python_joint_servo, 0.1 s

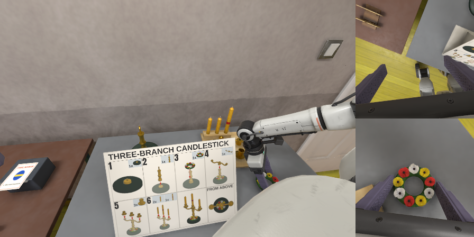R joints 92 88 -132 101 -102 85 -5, 171 -558 21, -51 -20 -84, -37 93 0, 93. L joints 126 33 -105 87 -60 97 -128, 470 170 384, 0 0 -100, 0 -100 0, 128. Torso joints 375. Base. Head -38 37. Camera 139 -53 599, 63 -49 -60, -61 -79 0
right.servo_j([1.610, 1.543, -2.300, 1.768, -1.783, 1.477, -0.083])
right.gripper.move(0.093)
left.servo_j([2.201, 0.570, -1.836, 1.511, -1.055, 1.695, -2.239])
left.gripper.move(0.128)
torso.move(0.375)
base.move(0.000, 0.000, 0.000)
head.move(-0.661, 0.644)

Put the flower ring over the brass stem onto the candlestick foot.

right.servo_j([1.618, 1.556, -2.289, 1.778, -1.788, 1.496, -0.086])
right.gripper.move(0.088)
head.move(-0.658, 0.644)
